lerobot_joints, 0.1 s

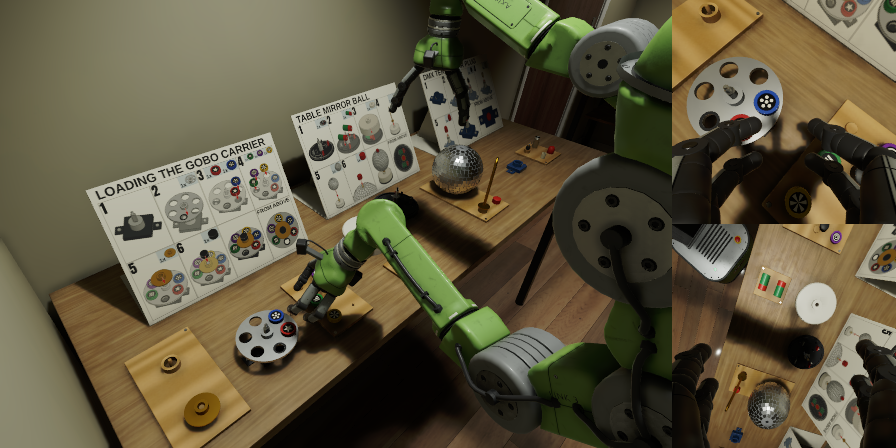R joints -22 70 33 10 122 147 98, 648 37 369, 0 2 -100, 70 71 1, 126, tips 18 -74 147, 18 74 147, -18 74 147, -18 -74 147. L joints 9 -31 64 69 123 98 -67, 483 374 76, 25 49 -84, 89 -46 0, 41, tips 18 29 147, 18 -28 146, -18 -28 147, -18 28 146. Torso joints 789. Base. Camera -61 517 699, 74 -29 -61, -35 -94 2
{"right_j1.pos": -22.1, "right_j2.pos": 69.6, "right_j3.pos": 33.1, "right_j4.pos": 9.9, "right_j5.pos": 121.9, "right_j6.pos": 146.6, "right_j7.pos": 97.9, "right_grip.pos": 100, "right_thumb_x.pos": 18.4, "right_thumb_y.pos": -73.8, "right_thumb_z.pos": 146.7, "right_index_x.pos": 18.4, "right_index_y.pos": 73.7, "right_index_z.pos": 146.7, "right_middle_x.pos": -18.4, "right_middle_y.pos": 73.7, "right_middle_z.pos": 146.7, "right_ring_x.pos": -18.4, "right_ring_y.pos": -73.6, "right_ring_z.pos": 146.7, "left_j1.pos": 8.9, "left_j2.pos": -30.9, "left_j3.pos": 63.8, "left_j4.pos": 69.0, "left_j5.pos": 123.4, "left_j6.pos": 97.9, "left_j7.pos": -67.1, "left_grip.pos": 32, "left_thumb_x.pos": 18.4, "left_thumb_y.pos": 28.7, "left_thumb_z.pos": 146.6, "left_index_x.pos": 18.4, "left_index_y.pos": -28.2, "left_index_z.pos": 146.4, "left_middle_x.pos": -18.4, "left_middle_y.pos": -28.1, "left_middle_z.pos": 146.5, "left_ring_x.pos": -18.4, "left_ring_y.pos": 28.1, "left_ring_z.pos": 146.5, "t1.pos": 789.2, "forward.pos": 0.0, "left.pos": 0.0, "turn_left.pos": 0.0}

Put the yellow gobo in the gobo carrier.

{"right_j1.pos": -22.1, "right_j2.pos": 69.8, "right_j3.pos": 32.7, "right_j4.pos": 10.1, "right_j5.pos": 122.1, "right_j6.pos": 146.4, "right_j7.pos": 98.1, "right_grip.pos": 100, "right_thumb_x.pos": 18.4, "right_thumb_y.pos": -73.8, "right_thumb_z.pos": 146.7, "right_index_x.pos": 18.4, "right_index_y.pos": 73.6, "right_index_z.pos": 146.7, "right_middle_x.pos": -18.4, "right_middle_y.pos": 73.6, "right_middle_z.pos": 146.7, "right_ring_x.pos": -18.4, "right_ring_y.pos": -73.6, "right_ring_z.pos": 146.7, "left_j1.pos": 4.5, "left_j2.pos": -34.4, "left_j3.pos": 63.6, "left_j4.pos": 72.0, "left_j5.pos": 124.3, "left_j6.pos": 96.9, "left_j7.pos": -66.9, "left_grip.pos": 32, "left_thumb_x.pos": 18.4, "left_thumb_y.pos": 28.8, "left_thumb_z.pos": 146.5, "left_index_x.pos": 18.4, "left_index_y.pos": -28.4, "left_index_z.pos": 146.3, "left_middle_x.pos": -18.4, "left_middle_y.pos": -27.8, "left_middle_z.pos": 146.5, "left_ring_x.pos": -18.4, "left_ring_y.pos": 28.2, "left_ring_z.pos": 146.4, "t1.pos": 789.2, "forward.pos": 0.0, "left.pos": 0.0, "turn_left.pos": 0.0}
